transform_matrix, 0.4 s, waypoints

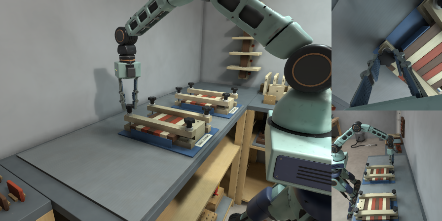R 637 -131 137, 3 -1 -100, -63 -78 -1, 35. Base. Camera 147 590 401, 38 -87 -32, -92 -40 0
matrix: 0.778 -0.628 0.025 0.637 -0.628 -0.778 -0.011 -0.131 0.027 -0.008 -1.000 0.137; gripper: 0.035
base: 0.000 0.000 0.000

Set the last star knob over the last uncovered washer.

matrix: 0.052 -0.998 0.036 0.637 -0.999 -0.052 0.002 -0.131 0.000 -0.036 -0.999 0.136; gripper: 0.000
